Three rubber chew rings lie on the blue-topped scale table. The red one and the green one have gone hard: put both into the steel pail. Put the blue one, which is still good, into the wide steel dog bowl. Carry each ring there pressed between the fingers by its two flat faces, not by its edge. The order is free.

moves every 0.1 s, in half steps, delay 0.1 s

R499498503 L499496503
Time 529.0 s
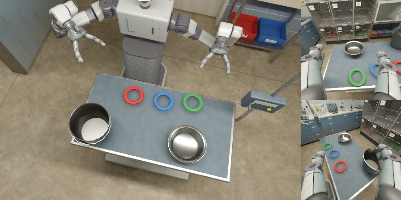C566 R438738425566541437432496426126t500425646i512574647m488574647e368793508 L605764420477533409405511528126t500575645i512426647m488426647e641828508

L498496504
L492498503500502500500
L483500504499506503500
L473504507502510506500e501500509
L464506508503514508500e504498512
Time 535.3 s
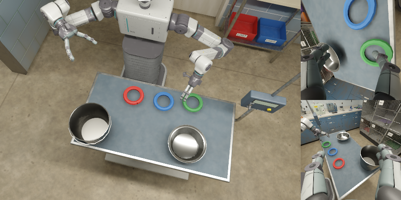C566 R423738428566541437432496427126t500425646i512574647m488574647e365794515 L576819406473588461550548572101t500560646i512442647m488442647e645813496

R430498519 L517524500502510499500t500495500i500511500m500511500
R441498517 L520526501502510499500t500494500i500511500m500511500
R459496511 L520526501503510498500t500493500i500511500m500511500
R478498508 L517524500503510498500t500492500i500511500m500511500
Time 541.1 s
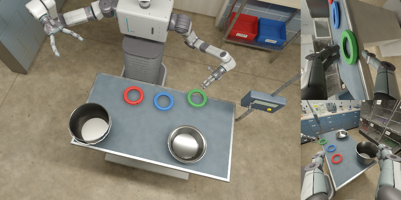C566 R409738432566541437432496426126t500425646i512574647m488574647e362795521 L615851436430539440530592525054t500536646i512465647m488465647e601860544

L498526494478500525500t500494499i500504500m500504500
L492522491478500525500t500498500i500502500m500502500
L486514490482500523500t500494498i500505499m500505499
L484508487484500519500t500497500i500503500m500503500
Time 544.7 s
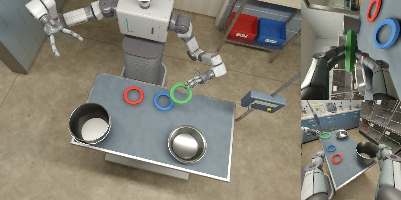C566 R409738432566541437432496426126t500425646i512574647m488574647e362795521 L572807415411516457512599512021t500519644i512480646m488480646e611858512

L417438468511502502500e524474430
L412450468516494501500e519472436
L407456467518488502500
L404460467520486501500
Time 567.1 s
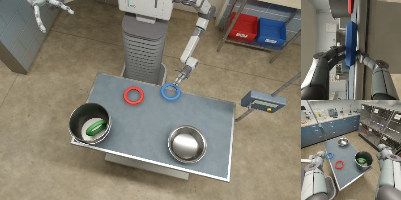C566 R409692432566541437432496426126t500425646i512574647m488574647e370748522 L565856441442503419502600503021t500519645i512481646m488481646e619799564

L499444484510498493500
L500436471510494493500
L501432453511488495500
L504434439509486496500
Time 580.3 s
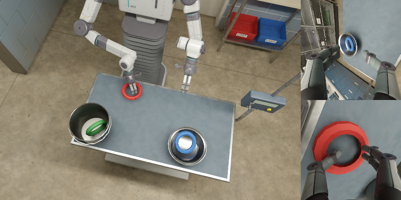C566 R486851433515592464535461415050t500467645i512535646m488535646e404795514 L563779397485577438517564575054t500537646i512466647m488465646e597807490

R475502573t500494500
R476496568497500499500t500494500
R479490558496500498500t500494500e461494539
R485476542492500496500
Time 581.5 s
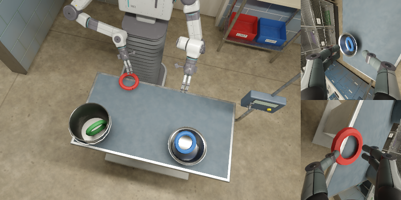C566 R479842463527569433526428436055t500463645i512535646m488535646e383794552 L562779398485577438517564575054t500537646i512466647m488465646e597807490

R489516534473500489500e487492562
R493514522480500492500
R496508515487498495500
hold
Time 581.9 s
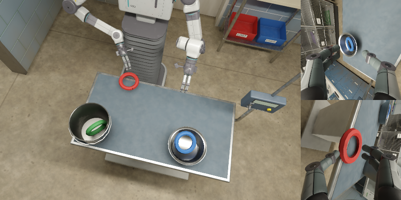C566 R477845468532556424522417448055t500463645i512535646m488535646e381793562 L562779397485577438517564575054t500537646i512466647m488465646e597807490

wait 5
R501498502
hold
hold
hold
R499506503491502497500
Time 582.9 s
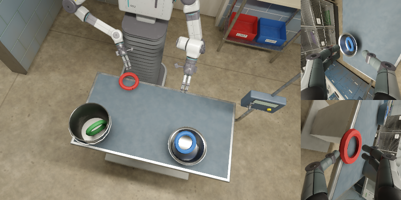C566 R478845468532556424522417448055t500463645i512535646m488535646e381792562 L562779397485577438517564575054t500537646i512466647m488465646e597807490

R499516506484502494500
R498526511479500490500
R498528511473500489500
R500532510470500489500
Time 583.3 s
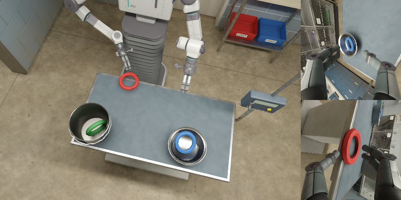C566 R477850470534539415515408464055t500463645i512535646m488535646e384795569 L562779398485577438517564575054t500537646i512466647m488465646e597807490

R500532507469498487500t500502500i500497500m500497500
R503528501469498487500t500503500
R505522494469498487500t500512498i500491499m500491499
R510512486472498488500t500502500i500499500m500499500
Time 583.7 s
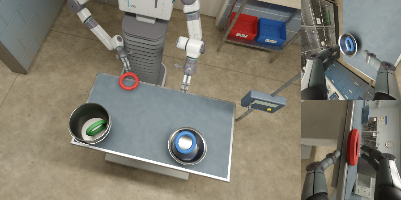C566 R477856469537519409508402483047t500467645i512532646m488532646e388799567 L562779397485577438517564575054t500537646i512466647m488465646e597807490

R511506480476500490500t500509499i500493499m500493499
R512502482483500493500t500500501i500499500m500499500
R510500486489498495500t500506501i500493501m500493501
R505498489495498496500t500509501i500489501m500489501
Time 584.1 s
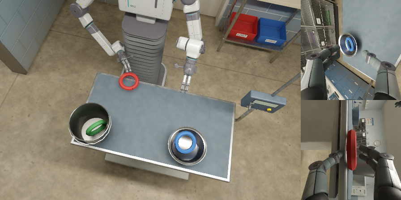C566 R480857465538504408502400496038t500472645i512527646m488527646e391803561 L562779397485577438517564575054t500537646i512466647m488465646e597807490

R502496492t500511500
Rt500506499i500495499m500495499
Rt500516493i500488495m500488495
R501498502t500527487i500479491m500479491
Rt500529484i500477490m500477490
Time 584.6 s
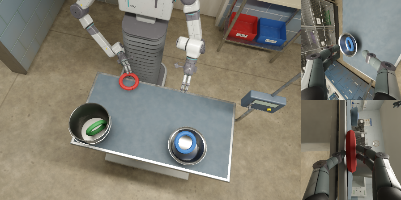C566 R480857464539503408501400497022t500481645i512519646m488520646e392803560 L562779397485577438517564575054t500537646i512466647m488465646e597807490

Rt500530484i500476490m500476490
Rt500529485
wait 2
R502480499504502502500
R501458494508502504500
R498440487511504502500
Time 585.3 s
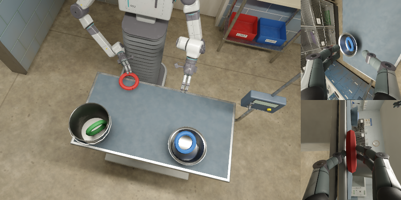C566 R480854463538506408502400495022t500481644i512520646m488520646e390802562 L562779397485577438517564575054t500537646i512466647m488465646e597807490

R494428477513506498500
R486418466513512494500
R479412456512516489500
R472410449514520485500e506504508
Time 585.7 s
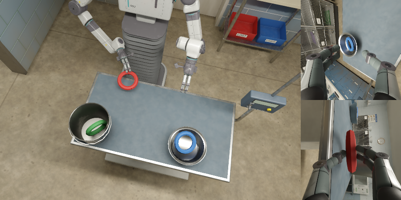C566 R477837456531515406498401484022t500481644i512520646m488520646e389800567 L562779397485577438517564575054t500537646i512466647m488465646e597807490

R467406442515524483500e507508493
R467410442513524484500e510510479
R467412442513524484500e511510466
R466410441515524483500e511508453
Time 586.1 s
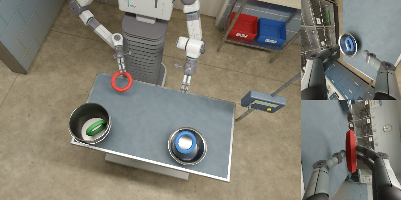C566 R471821445519521404484404476022t500481644i512520646m488520646e390802563 L562779397485577438517564575054t500537646i512466647m488465646e597807490

R467412442515524483500e513508442
R467412442515524483500e518508434
R466410441515524483500e523508424
R467410442515524483500e528506417
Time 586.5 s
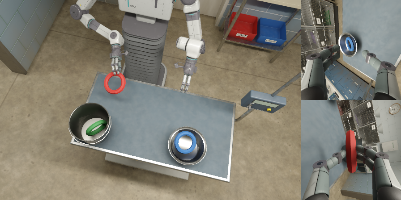C566 R463802431506531405466411469021t500481644i512520646m488520646e393803549 L562779397485577438517564575054t500537646i512466647m488465646e597807490

R469414444515524483500e532502412
R467416442515524483500e537496409
R466428441514524481500e539492412
R466446441512526479500e541490423
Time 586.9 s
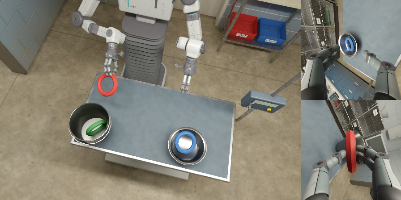C566 R456785419495541409450420467022t500481644i512520646m488520646e400803531 L562779397485577438517564575054t500537646i512466647m488465646e597807490

R463462440512528479500
R463474440510526479500
R462482439508528477500
R461486437510528476500
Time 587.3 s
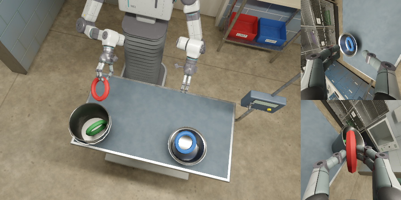C566 R448779405485551415432433472022t500481644i512520646m488520646e410801517 L562779397485577438517564575054t500537646i512466647m488465646e597807490

R464486437510528476500e535474442
R462486439508526477500
R461486437508528477500
R461486437510528476500
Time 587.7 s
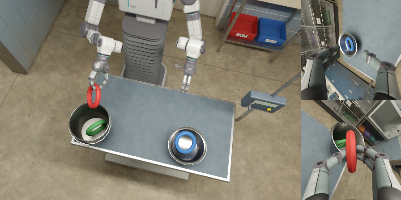C566 R438777389478562425415450485022t500481644i512520646m488520646e418794505 L562779397485577438517564575054t500537646i512466647m488465646e597807490

R463486440508526477500
R461484437508526477500
R461484437508528477500
R461484437510528476500e526428443
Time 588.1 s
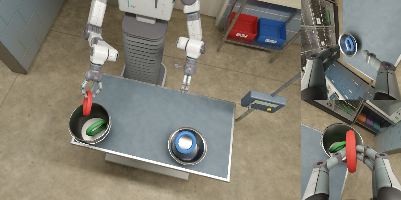C566 R431775377476570433406465497022t500481644i512520646m488520646e426784493 L562779397485577438517564575054t500537646i512466647m488465646e597807490

R462486441508526477500
R464486447508524480500
R471486454507520483500
R478488469504514488500
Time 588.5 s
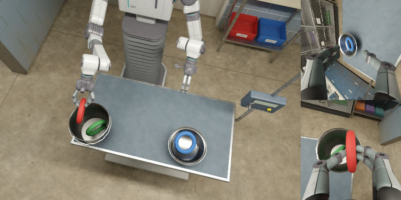C566 R424773365476579443403480513022t500481644i512520646m488520646e431767482 L562779397485577438517564575054t500537646i512466647m488465646e597807490

R486492483500508493500
R492494496501504497500
hold
R498496504
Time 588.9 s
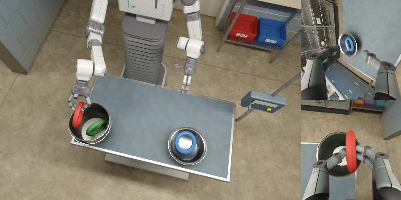C566 R422772361477581446403485519022t500481644i512520646m488520646e432763481 L563779397485577438517564575054t500537646i512466647m488465646e597807490

hold
hold
hold
hold
R496494505
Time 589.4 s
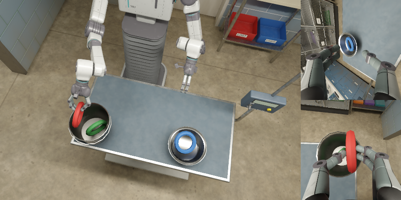C566 R422773361477581446403484518022t500481644i512520646m488520646e432763481 L563779397485577438517564575054t500537646i512466647m488465646e597807490

hold
hold
hold
R499518506501502502500
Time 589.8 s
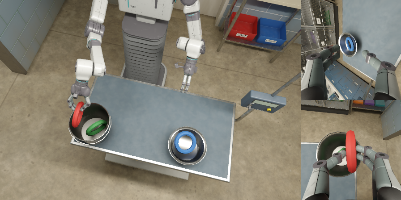C566 R421772361477581446403484518022t500481644i512520646m488520646e432763481 L562779397485577438517564575054t500537646i512466647m488465646e597807490

R499540506505504504500
R499564506506504505500
R499570506505504504500
R497584507505504504500
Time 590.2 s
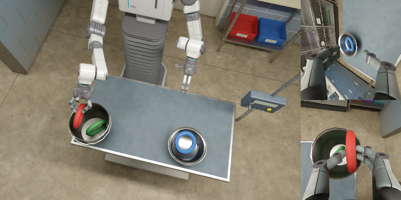C566 R421785361473582450404481521022t500481644i512520646m488520646e434767482 L563779397485577438517564575054t500537646i512466647m488465646e597807490

R498582504502502503500
R499580506
R499572506
R498562504500500500500
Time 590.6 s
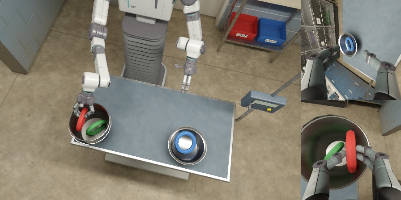C566 R421802361471582451405479521022t500481644i512520646m488520646e435773484 L563779397485577438517564575054t500537646i512466647m488465646e597807490

R498554504e502504503
R498548504e501502502
R495542506e502504499
R495540506
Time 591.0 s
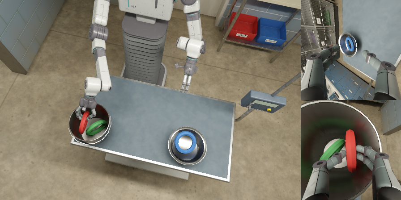C566 R421813361471582451404479521021t500481644i512520646m488520646e435775485 L563779398485577438517564575054t500537646i512466647m488465646e597807491

R493536505
R494524502
R494516502
R495510503
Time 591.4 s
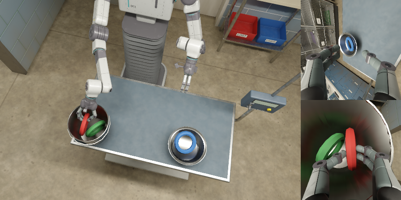C566 R421818362471582451404479521021t500481644i512520646m488520647e436776486 L563779397485577438517564575054t500537646i512466647m488465646e597807490

Rt500527487i500475490m500475489
hold
R495500503
R498496504500500500500
hold
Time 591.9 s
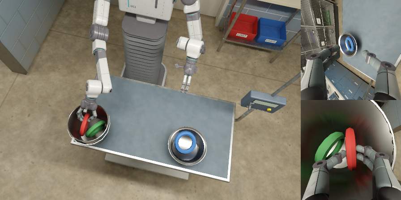C566 R421819362471582451404479521021t500481644i512520646m488520647e435777486 L563779397485577438517564575054t500537646i512466647m488465646e597807490

hold
hold
R498496504500500500500
hold
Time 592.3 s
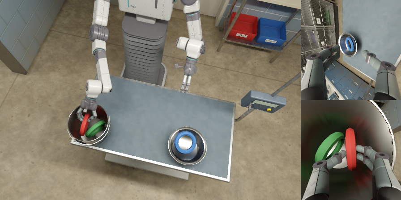C566 R421818361471582450404479521021t500481644i512520646m488520647e435777486 L563779397485577438517564575054t500537646i512466647m488465646e597807490

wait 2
Rt500526487i500476490
Rt500513495i500488496m500488496
Rt500499500i500500501m500500501
Ri500501500m500501500
Rt500499500i500502500m500502500
R499498503t500499499i500502499m500502499
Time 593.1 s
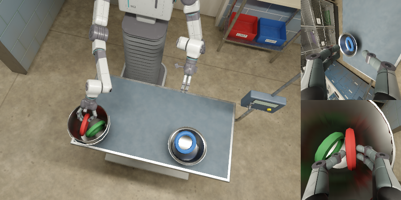C566 R421818362471582450404479521026t500479645i512522647m488522647e435777486 L563779397485577438517564575054t500537646i512466647m488465646e597807490

Rt500498500i500502500m500502500
Rm500502500
Rm500501500
R501490509502502499500t500494501i500506500m500507500
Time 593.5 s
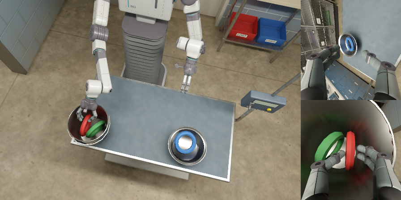C566 R421819361471582450404479521030t500477644i512523646m488524647e435777486 L563779397485577438517564575054t500537646i512466647m488465646e597807490

R503480515504502499500t500488501i500511500m500511500
R506460520
R509440523t500492500i500507500
R512422528
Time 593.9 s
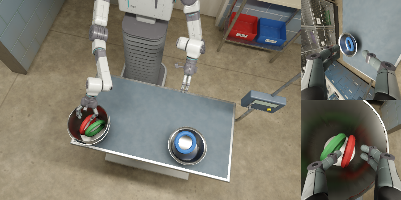C566 R423811365471583452405479521050t500466645i512533647m488534647e434778487 L563779397485577438517564575054t500537646i512466647m488465646e597807490

R514412531
R522412543
R531420556
R538432569e496522515
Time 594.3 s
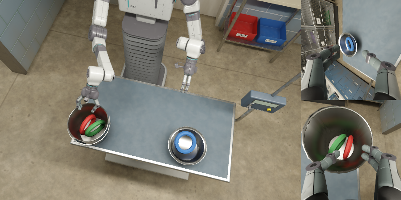C566 R429792375471583452405479521053t500464645i512534647m488534647e433781489 L563779397485577438517564575054t500537646i512466647m488465646e597807490

R546440580e498528518
R544452581e505528518
R539460570e509522513
R530466554
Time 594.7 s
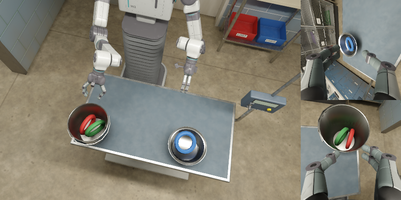C566 R438782390471583452405479521053t500464645i512534647m488534647e433788493 L563779398485577438517564575054t500537646i512466647m488465646e597807490

R521478537
R509488520
hold
hold
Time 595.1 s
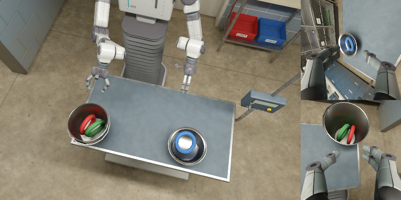C566 R440780393471583452405479521053t500464645i512534647m488534647e434789494 L563779397485577438517564575054t500537646i512466647m488465646e597807490

hold
hold
hold
hold
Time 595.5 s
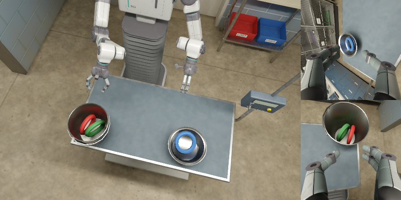C566 R440780393471583452405479521053t500464645i512534647m488534647e434789494 L563779397485577438517564575054t500537646i512466647m488465646e597807490

hold
hold
hold
hold
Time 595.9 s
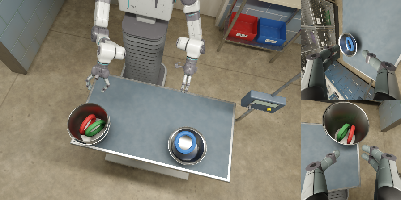C566 R440780393471583452405479521053t500464645i512534647m488534647e434789494 L563779397485577438517564575054t500537646i512466647m488465646e597807490

done
